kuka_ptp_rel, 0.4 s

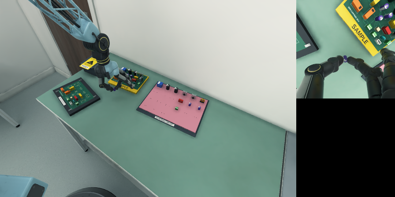R joints 0 42 -18 109 15 28 43, 685 -170 79, 4 -9 -99, 36 -93 10, 7, tips 0 -17 175, 30 99 175, 0 13 177, -30 97 175. Torso joints 561. Camera 96 -399 674, 66 4 -75, 7 -100 1

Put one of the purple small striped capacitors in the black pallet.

PTP_REL {A1 -7.70, A2 -1.75, A3 4.24, A4 2.61, A5 -4.54, A6 -2.56, A7 -4.75}
GRIP(0.0)
SET_index({index_x 0.0, index_y -1.0, index_z 0.4})
SET_ring({ring_x 0.0, ring_y -2.4, ring_z 0.9})
